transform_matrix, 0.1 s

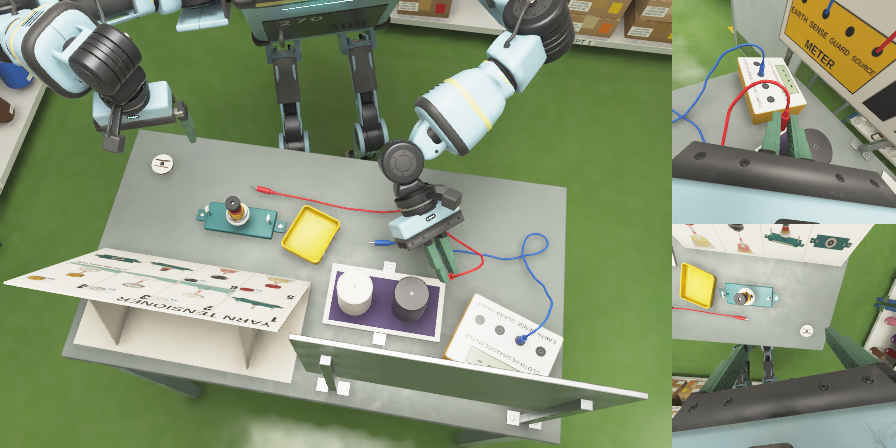R 437 -327 249, 0 0 -100, 0 -100 0, 110. L 709 126 133, 80 28 -53, 38 -92 9, 10. Camera 978 -78 1080, -38 3 -92, 15 99 -3
right matrix: 1.000 -0.001 0.000 0.437 -0.001 -1.000 0.001 -0.327 0.000 -0.001 -1.000 0.249; gripper: 0.110
left matrix: 0.467 0.379 0.799 0.709 0.272 -0.921 0.277 0.126 0.841 0.088 -0.533 0.133; gripper: 0.010

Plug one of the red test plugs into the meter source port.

right matrix: 1.000 -0.001 0.000 0.437 -0.001 -1.000 0.000 -0.327 0.000 0.000 -1.000 0.249
left matrix: 0.398 0.304 0.866 0.742 0.162 -0.952 0.260 0.156 0.903 0.037 -0.428 0.131; gripper: 0.000
